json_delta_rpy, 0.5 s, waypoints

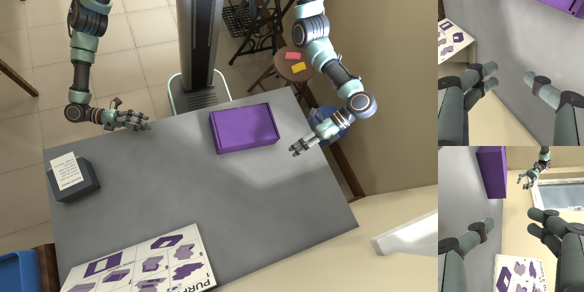R 419 -349 98, 42 91 -1, 0 1 100, 42, tips 0 -30 146, 12 29 146, -12 29 146. L 668 135 164, 19 -68 -71, -19 68 -71, 33, tips 0 25 145, 12 -25 147, -12 -24 147. Base. Camera 809 -273 895, -28 19 -94, 29 95 11

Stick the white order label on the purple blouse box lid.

{"right": {"position": {"x": 1.2, "y": -4.6, "z": -2.5}, "rotation": {"roll": 0.1, "pitch": 0.0, "yaw": 0.0}, "thumb": {"thumb_x": 0.0, "thumb_y": 0.5, "thumb_z": 0.0}, "index": {"index_x": 0.0, "index_y": -0.4, "index_z": 0.1}, "middle": {"middle_x": 0.0, "middle_y": -0.1, "middle_z": 0.1}}, "left": {"position": {"x": 1.5, "y": -5.1, "z": -0.1}, "rotation": {"roll": 0.3, "pitch": 0.1, "yaw": 0.0}, "thumb": {"thumb_x": 0.0, "thumb_y": 0.3, "thumb_z": 0.1}, "index": {"index_x": 0.0, "index_y": 0.1, "index_z": 0.1}, "middle": {"middle_x": 0.0, "middle_y": 0.1, "middle_z": 0.1}}, "base": {"forward": 32.8, "left": -115.5, "turn_left": -4.4}}
